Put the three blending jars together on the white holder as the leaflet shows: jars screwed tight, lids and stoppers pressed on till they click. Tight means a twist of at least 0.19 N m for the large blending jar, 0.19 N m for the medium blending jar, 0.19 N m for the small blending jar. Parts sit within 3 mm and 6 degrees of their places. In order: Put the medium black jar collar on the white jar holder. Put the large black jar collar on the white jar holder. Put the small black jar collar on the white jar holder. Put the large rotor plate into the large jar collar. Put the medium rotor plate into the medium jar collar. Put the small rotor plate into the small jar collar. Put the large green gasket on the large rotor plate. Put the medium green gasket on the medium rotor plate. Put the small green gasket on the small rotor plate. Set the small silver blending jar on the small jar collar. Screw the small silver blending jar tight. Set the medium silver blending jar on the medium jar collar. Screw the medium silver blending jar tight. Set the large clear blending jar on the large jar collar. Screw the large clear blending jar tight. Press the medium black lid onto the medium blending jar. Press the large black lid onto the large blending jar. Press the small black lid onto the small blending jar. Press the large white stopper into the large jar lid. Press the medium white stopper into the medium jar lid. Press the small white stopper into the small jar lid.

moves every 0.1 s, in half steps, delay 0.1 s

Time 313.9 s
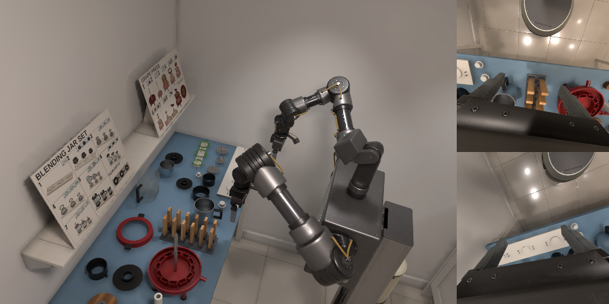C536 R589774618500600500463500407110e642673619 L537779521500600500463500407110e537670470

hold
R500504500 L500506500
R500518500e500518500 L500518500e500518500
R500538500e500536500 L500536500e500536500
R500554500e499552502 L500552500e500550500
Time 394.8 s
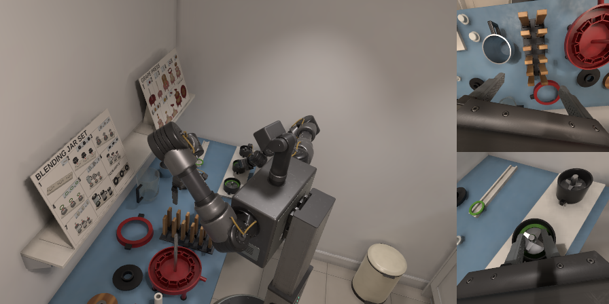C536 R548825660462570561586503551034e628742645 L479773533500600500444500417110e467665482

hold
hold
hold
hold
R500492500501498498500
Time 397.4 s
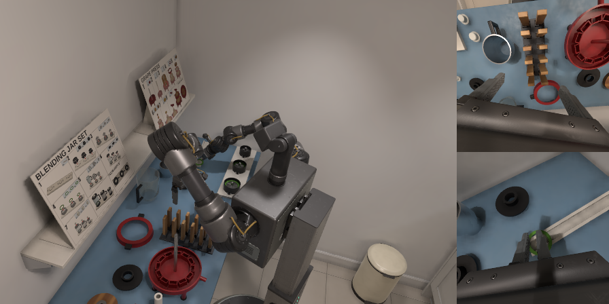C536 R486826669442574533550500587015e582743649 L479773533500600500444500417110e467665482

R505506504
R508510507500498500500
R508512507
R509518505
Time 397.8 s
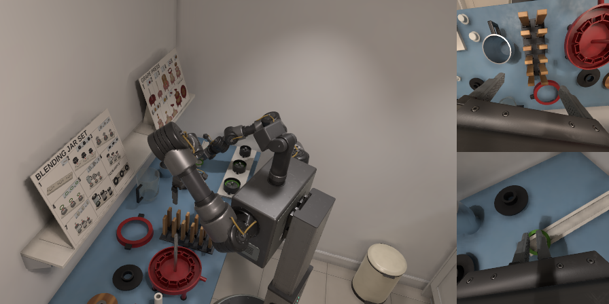C536 R487827670442574533549500587015e582744649 L479773533500600500444500417110e467665482

R504522501
R502524501
R500522500
R500518500
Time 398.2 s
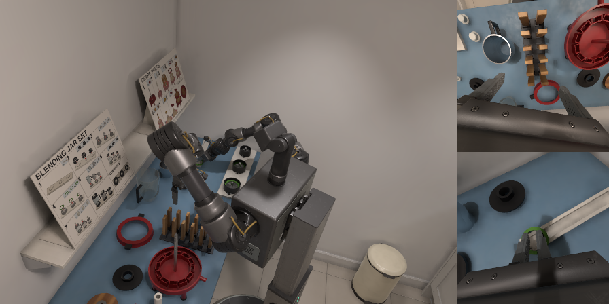C536 R488832670442574533549500587015e582746649 L479773533500600500444500417110e467665482

R498512499
hold
R501500498500500500513
R501500498500502500500
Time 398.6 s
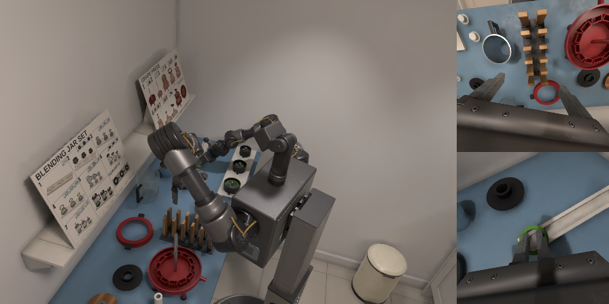C536 R487833670442574533549500587015e582747649 L479773533500600500444500417110e467665482

hold
R500500500500502500500
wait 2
R500496500
R502480501
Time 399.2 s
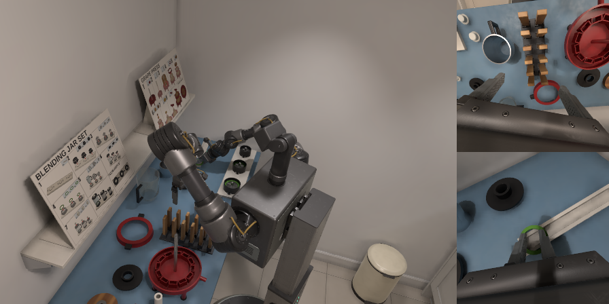C536 R487833670442574533550500587025e582747649 L479773533500600500444500417110e467665482

R508458502500502500500
R530442511500508500500
R561436521500514500500
R596442536500520500500
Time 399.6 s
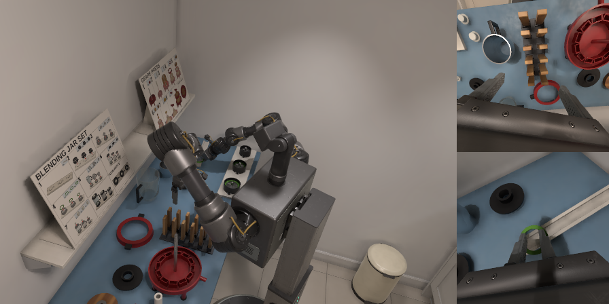C536 R491826672443574535552500585025e588742650 L479773533500600500444500417110e467665482

R622450546500524500500
R639462552500528500500
R641468552500530500500
R641476552498530499500e610482484
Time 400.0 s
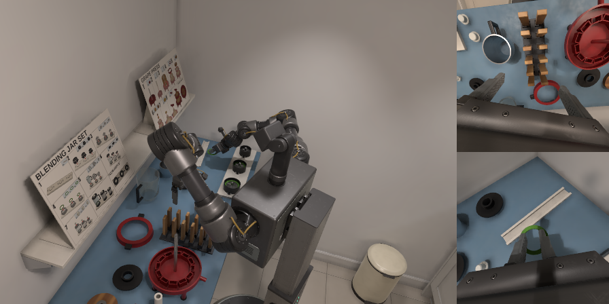C536 R513816681449574544565500576025e609738650 L479773533500600500444500417110e467665482

R641478552498530499500e605482478
R640484550500530500500
R638492549501528498500
R624504545501526498500
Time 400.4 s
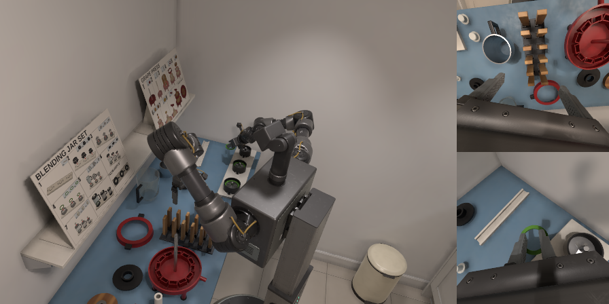C536 R540813691459574553579500561025e629735645 L479773533500600500444500417110e467665482

R603516538500522500500
R570528524500516500500
R538532514
R513524504
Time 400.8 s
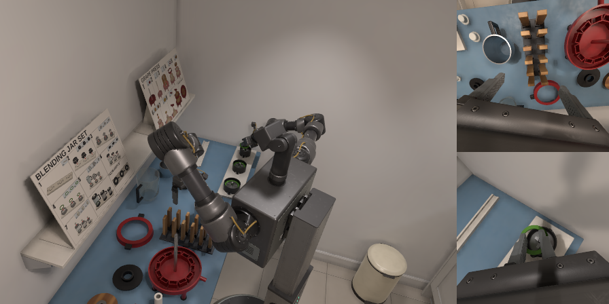C536 R558816698466574557586500551025e637736642 L479773533500600500444500417110e467665482

R504512501500502500500
R500500500
hold
hold
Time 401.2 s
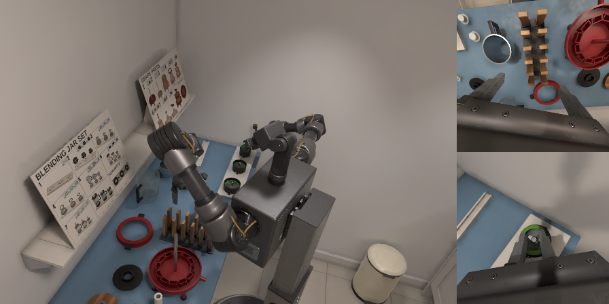C536 R559818698467574558587500550025e636737642 L479773533500600500444500417110e467665482

hold
R498504499
R498510499
R498518499
R498522499
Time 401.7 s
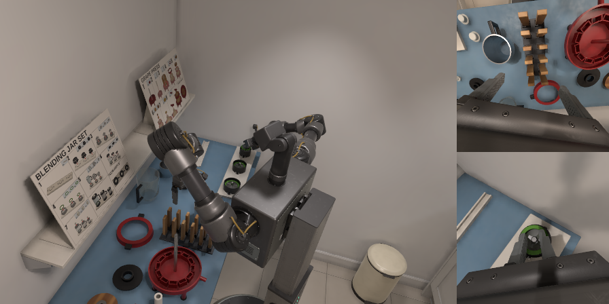C536 R559819698467574558587500550025e636737643 L479773533500600500444500417110e467665482

R500524500
R500520500
R501518498
R500512500
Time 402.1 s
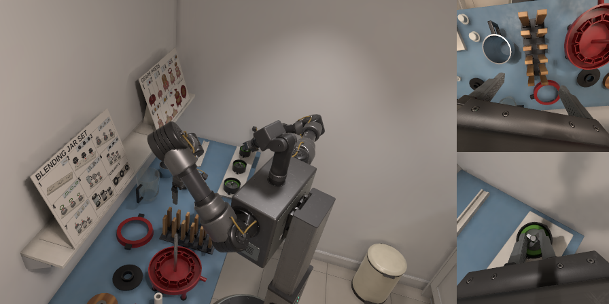C536 R558824698467574558587500550025e634738643 L479773533500600500444500417110e467665482

R500506500
hold
hold
R500502500500500500494
hold
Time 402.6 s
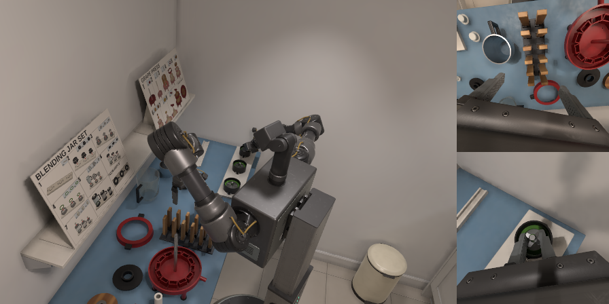C536 R558825698467574558587500550025e634738643 L479773533500600500444500417110e467665482

hold
R501502498
R501492498
R501472498
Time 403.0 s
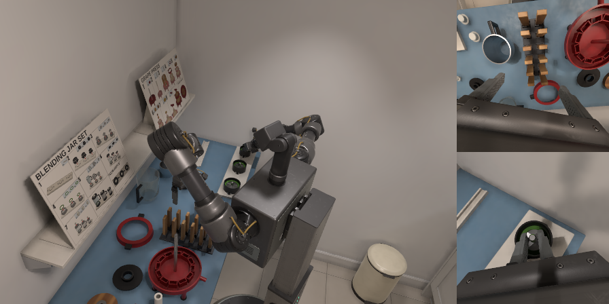C536 R558824698467574558587500550019e634738643 L479773533500600500444500417110e467665482

R492452498501498498500
R483444493501496498500
R483464493
R491484495
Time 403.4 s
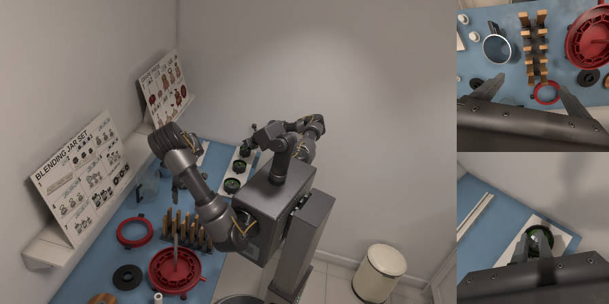C536 R556816697466574558586499551019e636736643 L479773533500600500444500417110e467665482

hold
hold
hold
R500500500
